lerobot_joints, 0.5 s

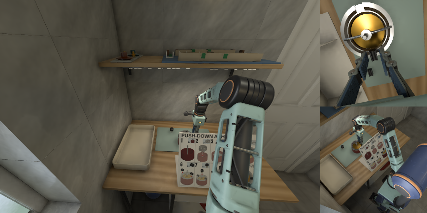R joints 29 38 17 89 -13 55 -90, 550 -167 108, 0 0 -100, 99 -14 0, 30. Torso joints 327. Base. Camera 10 128 687, 85 -7 -52, -8 -100 0
{"j1.pos": 29.4, "j2.pos": 38.4, "j3.pos": 16.6, "j4.pos": 89.0, "j5.pos": -12.6, "j6.pos": 54.7, "j7.pos": -90.4, "grip.pos": 22, "t1.pos": 327.4, "forward.pos": 0.0, "left.pos": 0.0, "turn_left.pos": 0.0}

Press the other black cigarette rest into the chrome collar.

{"j1.pos": 34.5, "j2.pos": 35.6, "j3.pos": 16.8, "j4.pos": 90.5, "j5.pos": -11.8, "j6.pos": 55.9, "j7.pos": -95.7, "grip.pos": 22, "t1.pos": 327.4, "forward.pos": -0.1, "left.pos": -0.1, "turn_left.pos": 0.0}
